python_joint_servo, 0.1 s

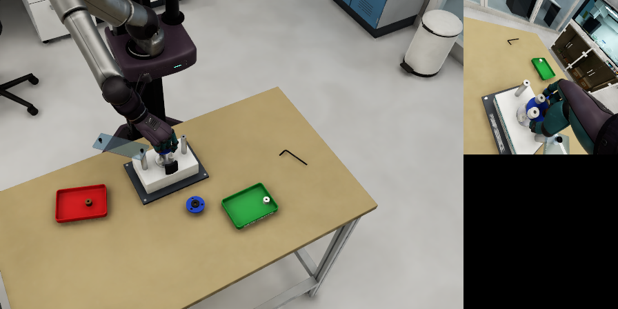R joints 75 45 69 103 -14 39 -50, 512 -96 144, -4 4 -100, 77 64 0, 34, tips 15 13 124, 15 79 125, 7 45 63, -10 43 56, -22 42 51. Torso joints 671. Base. Camera 1347 -325 1255, -52 29 -80, 43 90 5
arm.servo_j([1.306, 0.792, 1.201, 1.791, -0.240, 0.683, -0.871])
arm.gripper.move(0.034)
arm.move_thumb(0.015, 0.013, 0.124)
arm.move_index(0.015, 0.079, 0.125)
arm.move_middle(0.007, 0.045, 0.063)
arm.move_ring(-0.010, 0.043, 0.056)
arm.move_little(-0.022, 0.042, 0.051)
torso.move(0.671)
base.move(0.000, 0.000, 0.000)

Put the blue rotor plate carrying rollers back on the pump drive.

arm.servo_j([1.300, 0.802, 1.191, 1.797, -0.247, 0.670, -0.874])
arm.gripper.move(0.019)
arm.move_thumb(0.016, 0.032, 0.121)
arm.move_index(0.017, 0.060, 0.122)
arm.move_ring(-0.010, 0.044, 0.055)
arm.move_little(-0.021, 0.041, 0.051)
